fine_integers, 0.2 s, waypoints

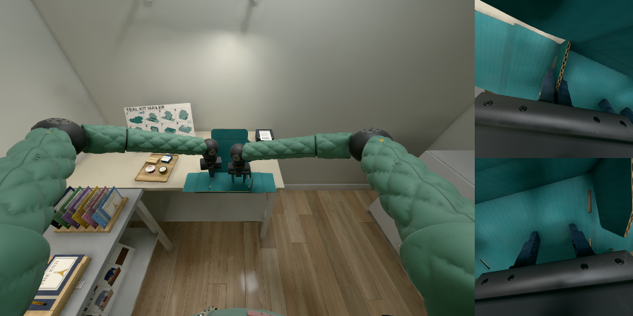R 752 -6 815, 0 0 -100, 0 -100 0, 50. L 778 147 829, 1 5 -100, 16 -99 -4, 2. Base. Head 0 42. Camera 148 1 1543, 74 0 -68, 0 -100 0
75227,-646,81490,-31410,70,32,5016,77804,14703,82887,-30848,-2553,-269,233,0,0,0,-5,7342

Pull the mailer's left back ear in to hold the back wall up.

75194,-762,80837,-31417,77,53,5021,77566,14132,82090,-30526,-4241,-1864,0,-10,0,3,16,7342
